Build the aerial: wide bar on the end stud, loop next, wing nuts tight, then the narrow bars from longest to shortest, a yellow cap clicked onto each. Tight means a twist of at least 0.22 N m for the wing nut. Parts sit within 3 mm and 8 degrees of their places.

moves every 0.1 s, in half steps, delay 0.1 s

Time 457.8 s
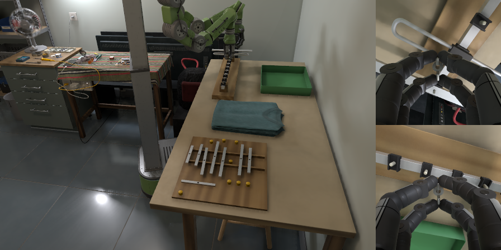C533 R558662708500600500492500600000t518493646i518508646m482507646r482493646e503622658 L578662765500600500404500472000t518506647i518491647m482493646r482506646e506620744

B498529524
B499524520
B499518515
B499513511
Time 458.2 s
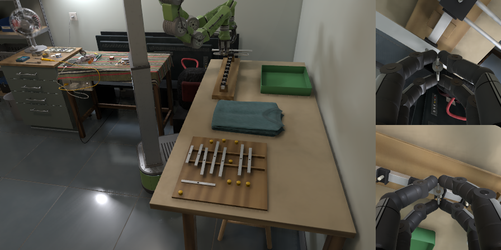C533 R553662728500600500485500599000t518493646i518508646m482507646r482493646e502622674 L568662786500600500406500465000t518506647i518491647m482493646r482506646e498620760

B499508506
hold
hold
hold
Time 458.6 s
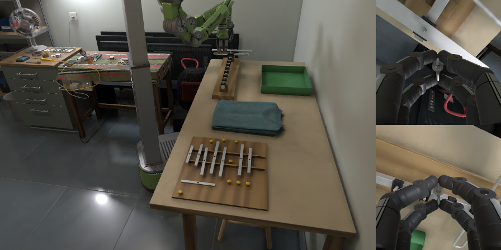C533 R551662734500600500483500599000t518493646i518508646m482507646r482493646e501622679 L565662792500600500407500463000t518506647i518491647m482493646r482506646e496620765

Lt500492496m500506498r500495498
hold
hold
hold
